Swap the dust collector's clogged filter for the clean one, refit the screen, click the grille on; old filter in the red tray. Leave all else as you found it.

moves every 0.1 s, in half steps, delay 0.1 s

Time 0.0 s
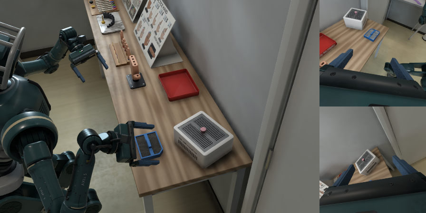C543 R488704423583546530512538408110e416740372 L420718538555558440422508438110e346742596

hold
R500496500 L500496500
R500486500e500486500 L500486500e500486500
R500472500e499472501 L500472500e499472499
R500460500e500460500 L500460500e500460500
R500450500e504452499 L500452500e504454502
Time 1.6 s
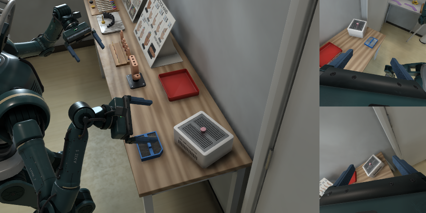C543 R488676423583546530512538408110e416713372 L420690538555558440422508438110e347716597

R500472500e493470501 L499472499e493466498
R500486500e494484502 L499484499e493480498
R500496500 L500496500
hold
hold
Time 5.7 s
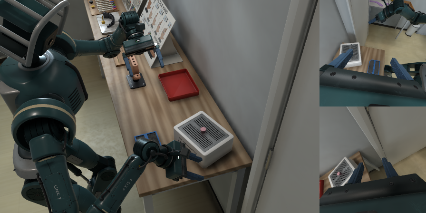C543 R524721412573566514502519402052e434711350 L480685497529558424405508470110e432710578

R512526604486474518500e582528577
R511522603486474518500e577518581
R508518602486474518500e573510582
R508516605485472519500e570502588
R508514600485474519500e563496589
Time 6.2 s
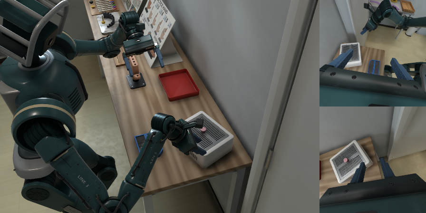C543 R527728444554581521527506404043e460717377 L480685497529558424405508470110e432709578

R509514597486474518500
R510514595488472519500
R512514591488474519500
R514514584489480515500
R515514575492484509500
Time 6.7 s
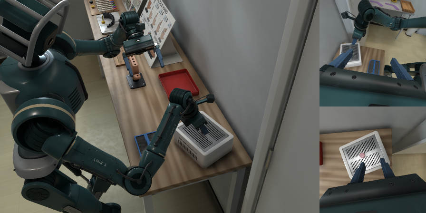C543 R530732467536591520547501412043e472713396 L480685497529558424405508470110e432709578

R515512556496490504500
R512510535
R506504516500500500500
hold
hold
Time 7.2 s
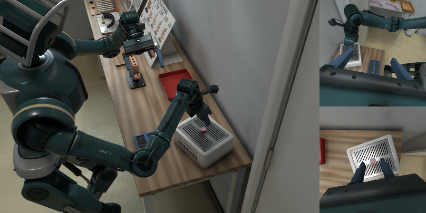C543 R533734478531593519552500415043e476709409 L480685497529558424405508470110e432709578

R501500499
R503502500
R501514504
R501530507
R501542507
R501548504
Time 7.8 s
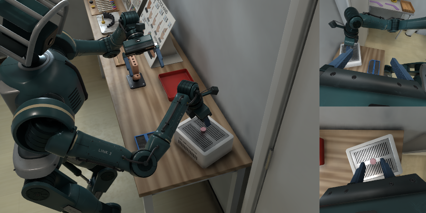C543 R533739479531593519552500415043e475711410 L480685497529558424405508470110e432709578

R500546503
R500540500
R500534500
R500532500500500500460
R500518500500500500460
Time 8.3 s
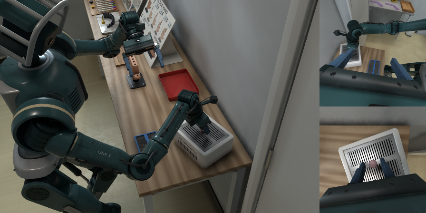C543 R533750479531593519552500415043e473715410 L480685497529558424405508470110e432709578

R500506500500500500461
R500502500
hold
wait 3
R501492499
R501482499
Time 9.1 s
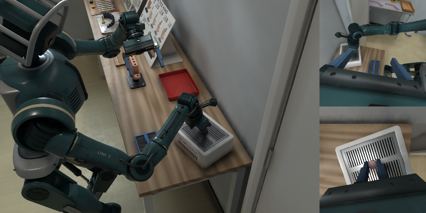C543 R533752480531593519552500415022e473716410 L480685497529558424405508470110e432710578

R501468499
R500466500e504494504
R499480501
R499494501
hold
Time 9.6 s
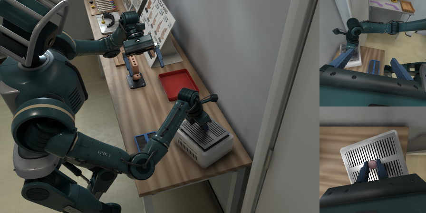C543 R533746479531593519552500415022e474714410 L480685497529558424405508470110e432710578

hold
hold
hold
R499498501
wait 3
R497482497 L512512495
R492468488 L528526489503498503486
R477466465 L546542483508494506500
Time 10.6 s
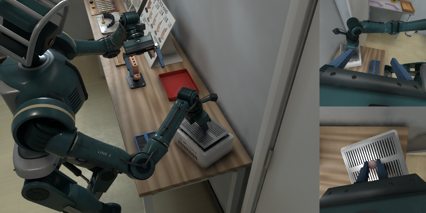C543 R533743479532593519552500415022e474713409 L482687496529558424405508470108e433710577

R460472440 L564556478514490509471
R448486423 L569564476519488512500
R441498416 L572566476522486513466
R440508414 L574566477522486513500
R441512416 L572566479520486514463
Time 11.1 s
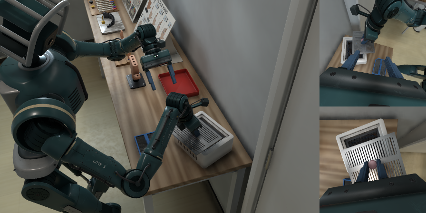C543 R520739461532593519552500415022e467717388 L499703490529572437408503461065e443708567

R441516416 L572568479520484514500
R442518417 L571568477520484514479
R441518416e433496413 L571568477520486514500
R441518416 L568570477522486513500
R448516426499500499500 L563572481522486513500
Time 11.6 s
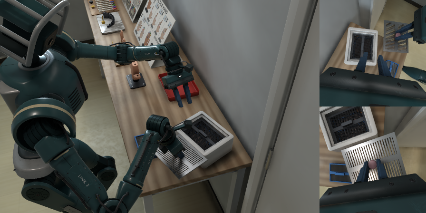C543 R504743438531593520552500415022e450716364 L519722483525586456413499450030e454704551

R456514435 L559574482521486511500
R467510451 L549570486516488509500
R478506469 L539566490512490508500
R488502487 L524550494507494505500
L510534496503498500500
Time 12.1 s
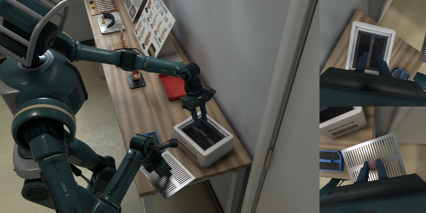C543 R494746425532593519552500415022e438708351 L532741479519594473419499441030e459700534

L503516500
hold
hold
L500500500
L501502499
L501512499500498500500
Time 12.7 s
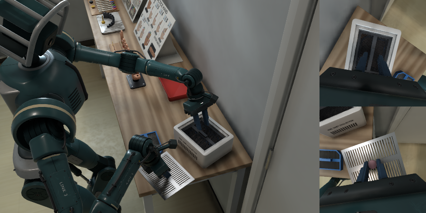C543 R494746425532593519552500415022e438708351 L533744479520594473419500441030e459701534

L502522496
L500532497
L500536497
L500534500
L500526500500500500470
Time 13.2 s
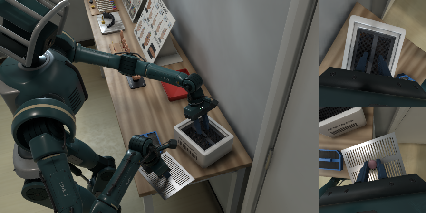C543 R494746425532593519552500415022e438708351 L533751478520594473420500440030e458704532

L500516500
L500508500
hold
hold
L500482500
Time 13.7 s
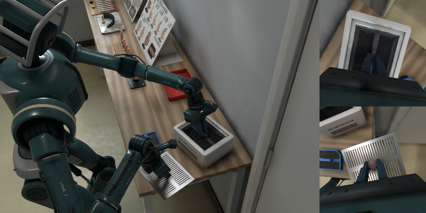C543 R494746425532593519552500415022e438708351 L533754478520594474420500440011e458704532

L499460501e501492507
L495436507499498499500e502490517
L486428515
L468436536500494500500
L448458559500492503500
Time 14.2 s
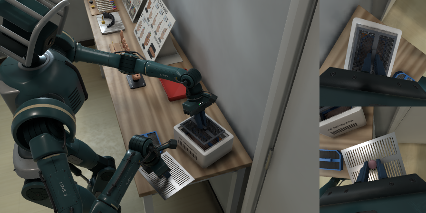C543 R494746425532593519552500415022e438708351 L531740481521594473421501439011e457702540

L438484574499490501500
L433502578499490501500
L429516579500490503500
L429520579501490501500
L432524577501492501500
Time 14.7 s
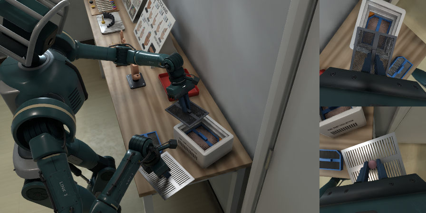C543 R494746425532593519552500415022e438708351 L516738499523594475427500432011e448708560

L438524571499492501500e433524563
L448534559499492501500
L461548546501492501500
L474572531501492501500
L483590517500492500500
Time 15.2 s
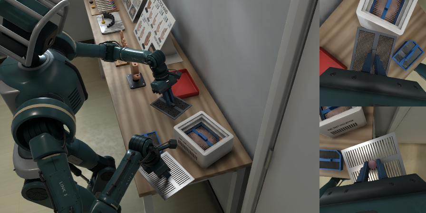C543 R494746425532593519552500415022e438708351 L500746517525594477432500426011e430714576

L492582509500494500500
L496566504
L499546501
L500534500
L500526500
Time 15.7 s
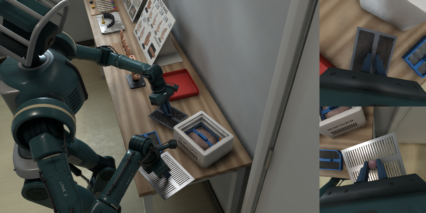C543 R494746425532593519552500415022e438708351 L498767520526594478436500423011e423721576

L500518500
L500512500
L500506500500498500519
hold
L500500500
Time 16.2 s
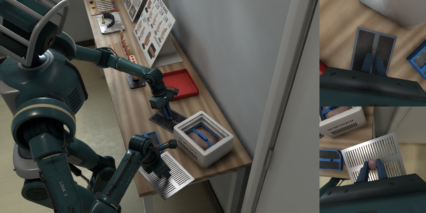C543 R494746425532593519552500415022e438708351 L498770520526594479436500423016e423722575

hold
hold
hold
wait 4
L500482500
L500460497500502500500
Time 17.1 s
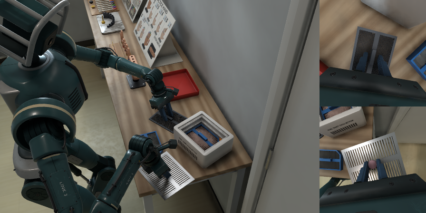C543 R494746425532593519552500415022e438708351 L498769520526594478436500423030e423721576

L511436488500504500500
L524422473499506499500
L538426455499510499500
L549434443500512500500
L555448435500510500500
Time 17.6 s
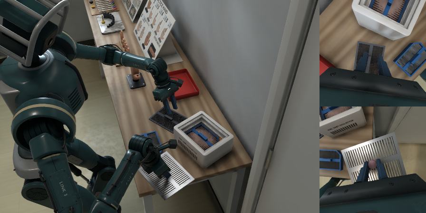C543 R494746425532593519552500415022e438708351 L506751511525594476431500428030e435716570

L559456431499510499500
L562464429499512499500
L564470427499512499500
L565476426500510497500
L564484424500510497500
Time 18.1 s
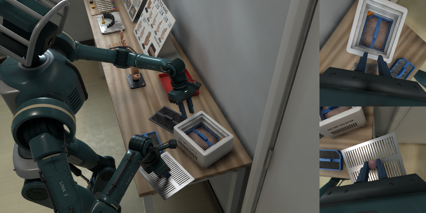C543 R494746425532593519552499415022e438708351 L521741493523594473424500435030e449709555

L555500435499510499500
L548514446499508499500
L530524468
L512526487
L503520497
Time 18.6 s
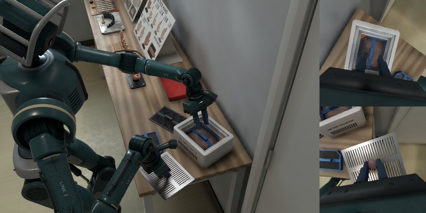C543 R494746425532593519552500415022e438708351 L533744478521593472420500440030e458702535

L501508501499500499500
hold
L500498500
hold
L500500500
L500510500
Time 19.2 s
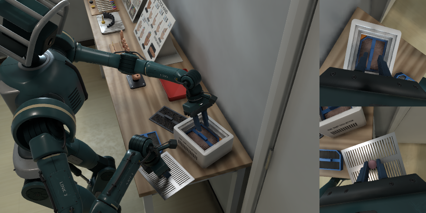C543 R494746425532593519552500415022e438708351 L533745478522593471420500440030e458703535

L501524501
L501538499
L501544499
L499546501
L499538501
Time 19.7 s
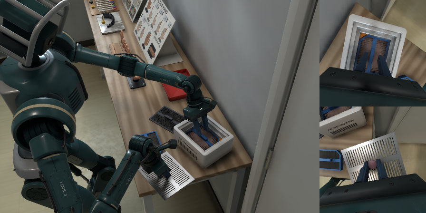C543 R494746425532593519552500415022e438708351 L533754478522593471420500440030e457706533

L500528500500500500470
L500514500
hold
hold
hold
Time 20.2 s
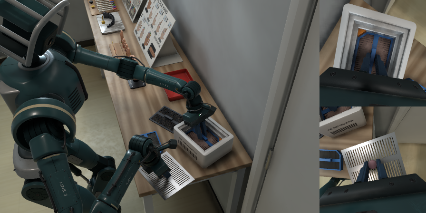C543 R494746425532593519552500415022e438708351 L533759478522593471420500440012e456707533

hold
hold
L500480500e500500500
L501458499
L501442499
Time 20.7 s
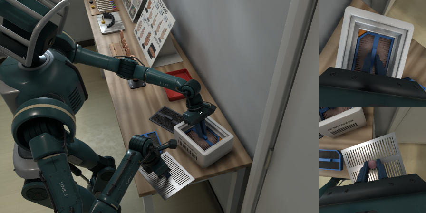C543 R494746425532593519552500415022e438708351 L533754478522593471420500440011e457707533

L501432501
L498428507
L495432521
L489444550500502500500
L483464577500504500500
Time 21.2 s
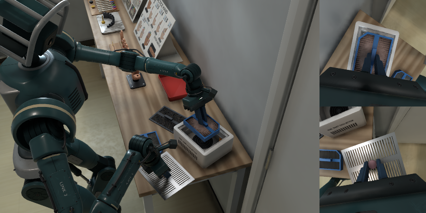C543 R494746425532593519552500415022e438708351 L532737484522593471420500440011e458701540

L479482594500504500500
L477496601499504501500
L476506602499506501500e463518570
L476512602e461518564
L476516599500504500500
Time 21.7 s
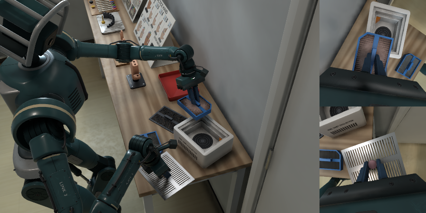C543 R494746425532593519552500415022e438708351 L527735508521593469417500444011e452703557

L476516602500506500500
L476520602
L477520601501504501500
L476522599501504501500
L476524602500504500500
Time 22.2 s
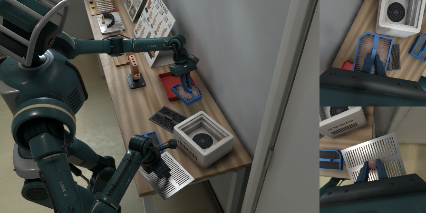C543 R494746425532593519552500415022e438708351 L520741539519593469415500448011e438705576

L476526599500506500500
L477524598
L479528599501504499500
L479530597501504499500
L479532588500504500500
